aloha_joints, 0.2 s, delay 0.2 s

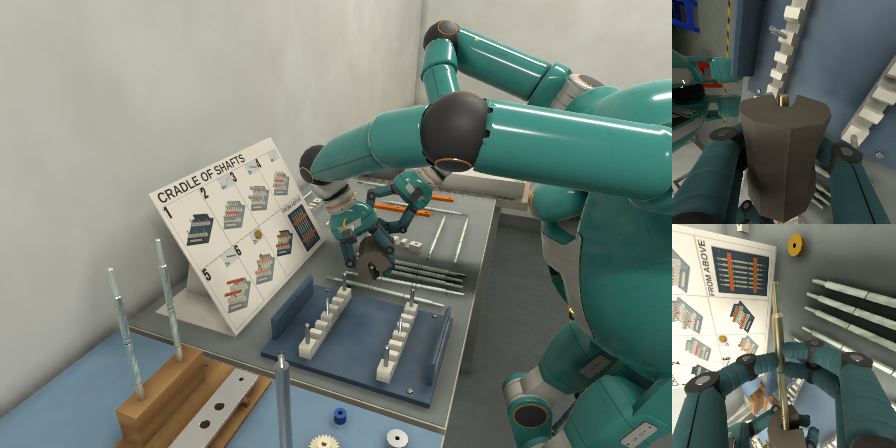R joints 127 52 -119 135 37 -68 -52, 482 -105 127, 69 5 -72, -72 0 -69, 3, tips 0 -13 130, 12 6 131, -12 6 131. L joints 118 30 -111 65 -40 86 43, 466 46 103, -49 0 -87, 87 -1 -49, 7, tips 0 14 146, 12 -11 147, -12 -11 147. Torso joints 439. Base. Camera 476 787 554, 9 -90 -43, -99 -11 1
[2.054, 0.532, -1.939, 1.130, -0.698, 1.492, 0.756, 0.06, 0.000, 0.014, 0.146, 0.012, -0.011, 0.147, -0.012, -0.011, 0.147, 2.208, 0.914, -2.082, 2.352, 0.648, -1.187, -0.915, 0.02, 0.000, -0.013, 0.130, 0.012, 0.006, 0.131, -0.012, 0.006, 0.131, 0.439, 0.000, 0.000, 0.000]

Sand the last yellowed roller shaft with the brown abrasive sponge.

[2.115, 0.547, -1.971, 1.242, -0.737, 1.354, 0.824, 0.00, 0.000, 0.011, 0.145, 0.012, -0.008, 0.146, -0.012, -0.008, 0.146, 2.250, 0.948, -2.076, 2.304, 0.811, -1.061, -1.028, 0.00, 0.000, 0.005, 0.115, 0.012, -0.008, 0.121, -0.012, -0.009, 0.120, 0.438, 0.000, 0.000, 0.000]
